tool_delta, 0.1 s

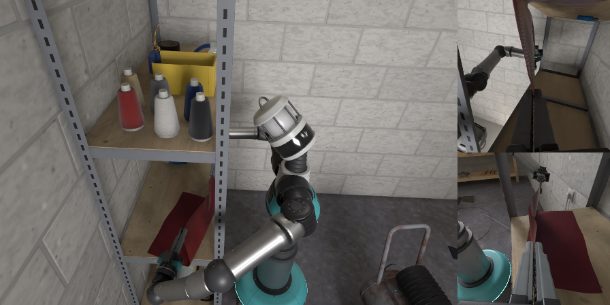R -41 907 1024, -16 44 -88, -96 13 24, 2. L -140 905 685, 27 -19 94, -93 20 30, 2. Camera 1079, 2 61 80, 100 -4 0

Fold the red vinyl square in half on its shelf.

R481533508497498525499 L516535495485499473498
